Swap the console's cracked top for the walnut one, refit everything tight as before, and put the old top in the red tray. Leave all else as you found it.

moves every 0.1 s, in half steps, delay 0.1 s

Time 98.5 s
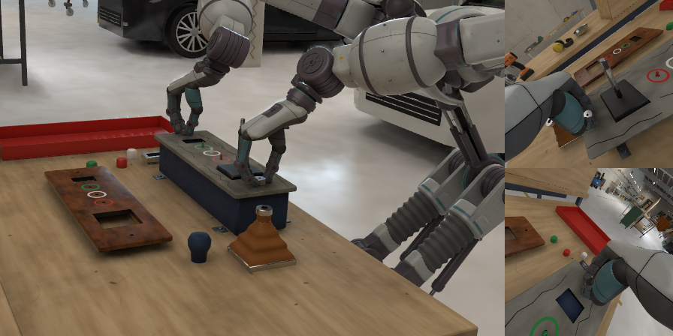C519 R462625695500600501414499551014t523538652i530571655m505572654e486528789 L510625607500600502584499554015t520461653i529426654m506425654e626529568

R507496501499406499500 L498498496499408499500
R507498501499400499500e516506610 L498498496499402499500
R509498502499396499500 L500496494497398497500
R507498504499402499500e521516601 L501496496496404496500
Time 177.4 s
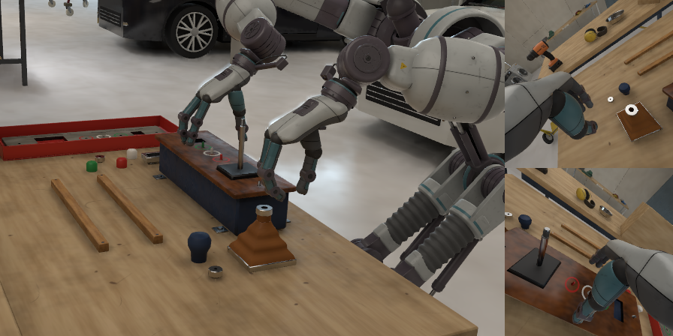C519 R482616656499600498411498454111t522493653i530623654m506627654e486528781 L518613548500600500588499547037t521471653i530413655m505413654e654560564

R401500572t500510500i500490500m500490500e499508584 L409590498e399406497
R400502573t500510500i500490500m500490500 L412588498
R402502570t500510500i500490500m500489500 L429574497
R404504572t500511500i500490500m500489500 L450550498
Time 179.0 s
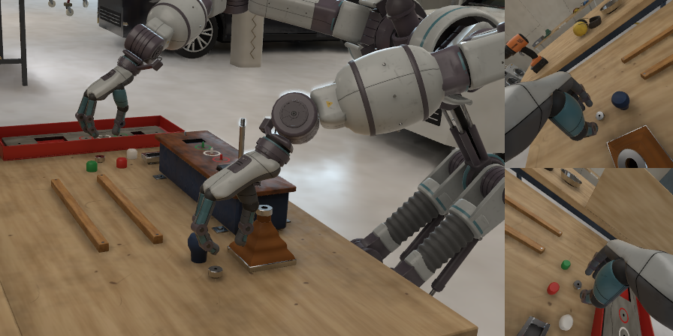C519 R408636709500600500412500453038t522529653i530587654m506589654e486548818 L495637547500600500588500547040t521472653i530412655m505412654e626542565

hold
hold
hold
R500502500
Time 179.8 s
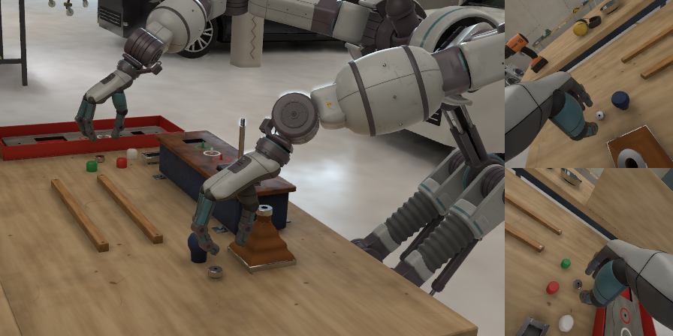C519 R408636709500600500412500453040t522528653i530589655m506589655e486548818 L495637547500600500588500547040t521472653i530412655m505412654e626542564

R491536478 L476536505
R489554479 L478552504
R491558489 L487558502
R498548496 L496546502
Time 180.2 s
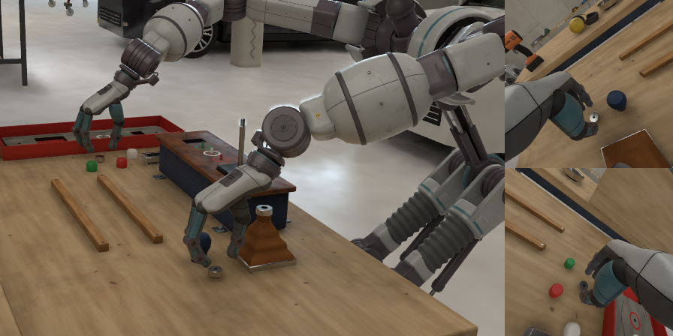C519 R406645706500600500412500453040t522528653i530589655m506589655e484551814 L491645548501600500588499547040t521472653i530412655m505412654e620542565

R501530501 L500530503
R503516503 L501516501
R501506501
hold
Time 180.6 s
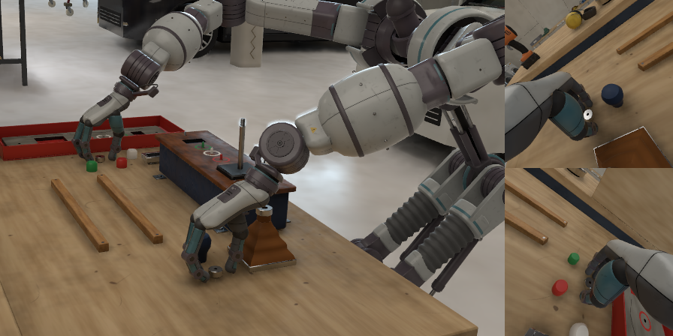C519 R407650706500600500412500453040t522528653i530589655m506589655e484556812 L491651548500600500588500547040t521472653i530412655m505412654e616544565

hold
Rt500504500i500495500m500496500 L500500500t500496500i499503500m500503500
Rt500505500i500494500m500494500 Lt500495500i499505500m500504500
Rt500506500i500493500m500494500 Lt500495500i500505500m500504500
Rt500505500i500493500m500494500 Lt500496500i500505500m500504500
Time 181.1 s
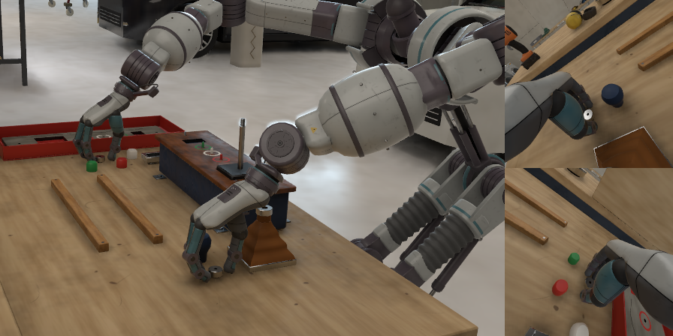C519 R407650706500600500412500453031t521531654i530583655m506583655e484556812 L491651548500600500588500547032t522468653i530416655m505415654e616544565

Rt500505500i500493500m500494500 Lt500497500i500505500m500504500
Rt500506500i500493500m500494500 Lt500497500i500505500m500504500
Rt500506500i500493500m500494500 Lt500497500i500505500m500504500
Rt500507499i500493499m500494499 Lt500496500i500505500m500504500
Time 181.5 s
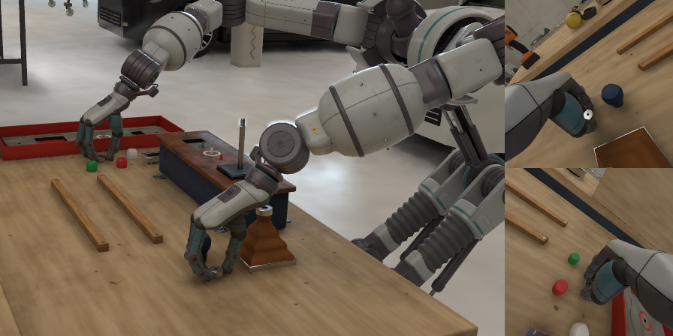C519 R407650706500600500412500453020t521535654i530574655m506576655e484556812 L491651548500600500588500547023t522464653i530422655m505420654e616544565

Rt500504499i500497499m500499499 Lt500496500i500506500m500504500
Rt500509498i500495498m500499499 Lt500501500i500501500m500504500
Rt501514496i500493497m500497498 Lm500504500
Rt501517495i499491497m500495498 Lt500498499i500503499m500499500
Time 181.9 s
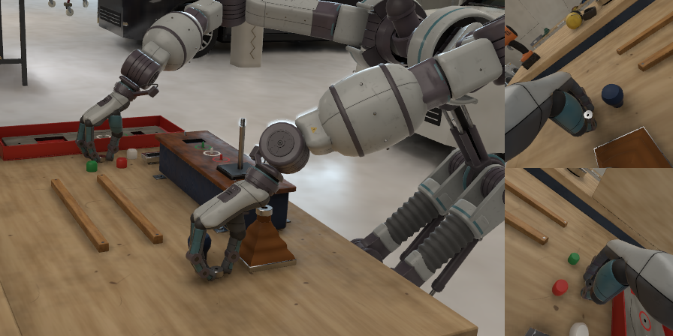C519 R407650706500600500412500453017t521536654i530572655m506575654e484556812 L491651548500600500588500547020t522465653i530424655m505425654e616544565

Lt500491498i500507498m500500499
Ri499490497 Lt501487497i500509497m501501499
R500490500500498500500t501515496e500488497 L500488500500496500500t501492499i500506499
R500468500500494500500 L500468500500488500500t501492498i500506498
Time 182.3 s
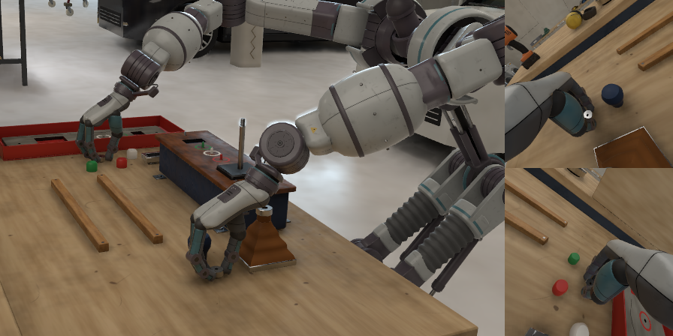C519 R407650706500600500412500453016t521538653i530573655m505575654e484555812 L491650548500600500588500548017t521462653i530426655m506424654e617543565

R507432498500486500500 L502438510500472500500t501491498i499507498m500503499
R521402498500476500500 L509410522500450500500t501490498i499508498
R544390497500470500500 L516396542499434501500t502488497i499509497
R568396492500466500500e521452542 L522402561500428500500t502487497i500510497m500504499e488456513
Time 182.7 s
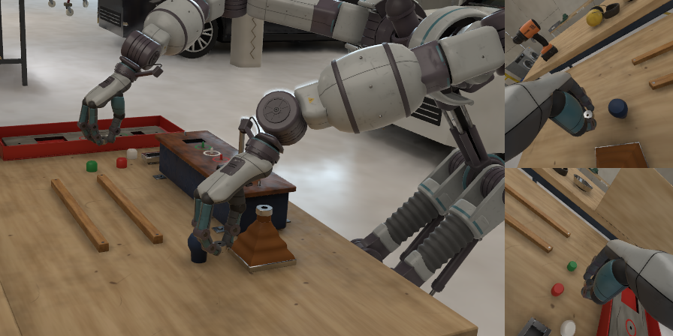C519 R411631705500600500421500439016t521538653i530573655m505575654e486547818 L492633552499600501567500575017t521462653i530426655m506424654e619537566

R589414487500466500500e523456540 L527418582500426497500t502486496
R605434483500466497500e523470543 L531436596500426497500
R615456481500466497500e518482536 L535452606500426497500
R621472484500466497500e517486532 L537468613500426497500
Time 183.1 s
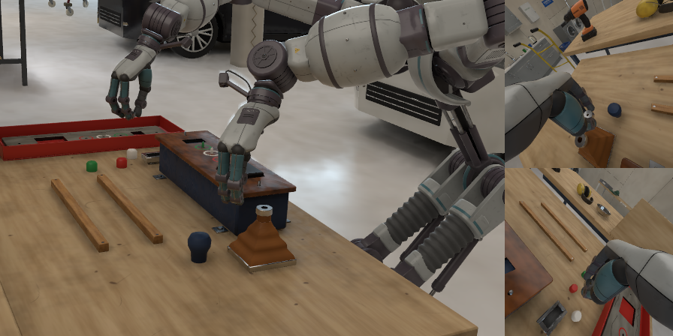C519 R433616702499600500439499421016t521538653i530573655m505575654e491539827 L499618572498600501517500599016t521461653i531426655m506425654e611526571

R622486482500466497500 L537478616501426496500
R621504481500468497500 L540488616501424496500
R596522485501472499500 L539498615501426496500
R553540492501482499500e497514503 L535510609503430494500
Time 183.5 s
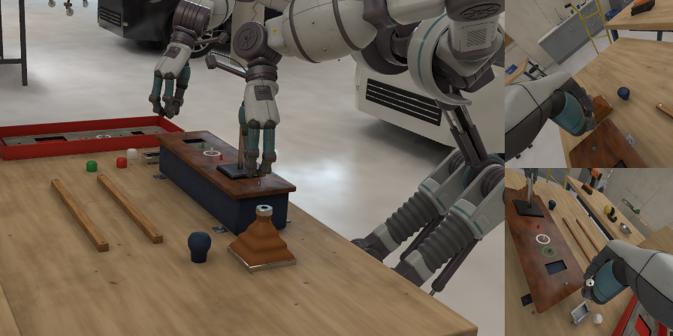C519 R456615698499600500457499410016t521538653i530573655m505575654e493539831 L507615594497600500468499595016t521461653i531426655m506425654e599518577

R520538496500490497500 L526524584503442494500
R506520497 L515538546501462496500
R501506499 L508536518503478497500
L504520504
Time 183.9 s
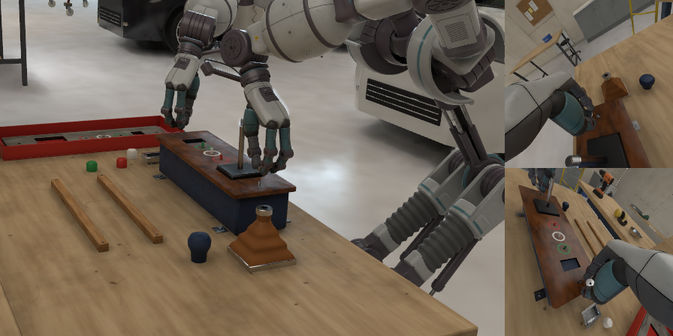C519 R460621698500600500463500407016t521538653i530573655m505575654e493542832 L512621609499600499435500576016t521461653i531426655m506425654e583517584

L501504501
R501498501
hold
hold
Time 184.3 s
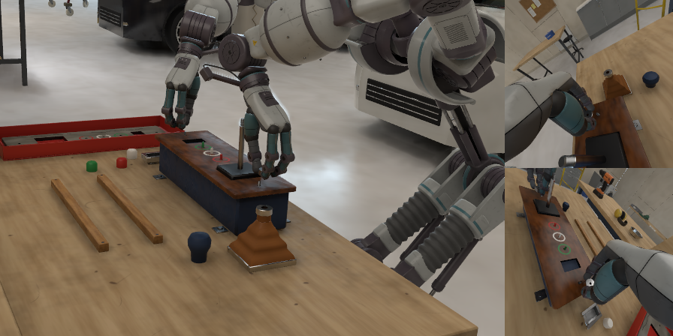C519 R460621698500600500463500407016t521538653i530573655m505575654e493542832 L512621609500600500435500576016t521461653i531426655m506425654e583517584

hold
R499502499 Lt503487497m500505498
hold
hold
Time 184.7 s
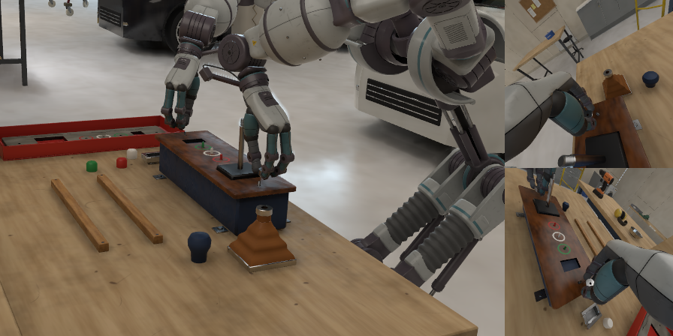C519 R460621698500600500463500407016t521538653i530573655m505575654e493542831 L512621609500600500435500576016t522462653i531426655m505425654e583517584

hold
hold
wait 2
R507500495 L495500493
R514500491 L491502486
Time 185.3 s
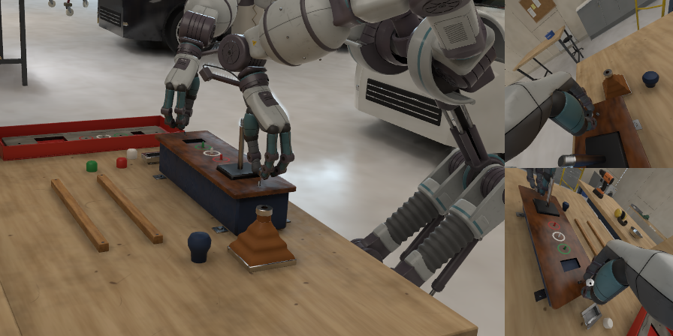C519 R460621698500600500463500407016t521538653i530573655m505575654e492542831 L512621609500600500435500576016t523462653i531426655m505425654e583517584

R517500488 L491502483
R517502488 L492502485
R511504494 L494506492
R506508497 L497508497
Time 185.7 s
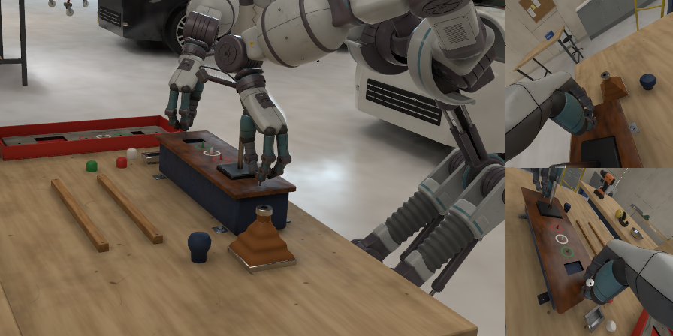C519 R464622695500600500463500407016t521538653i530573655m505575654e492542830 L510622606500600500435500576016t523462653i531426655m505425654e582518583

R503514500 L500512500
R500516500 L500516500
R500512500 Lt501487496i499511496m501504498
L500504500
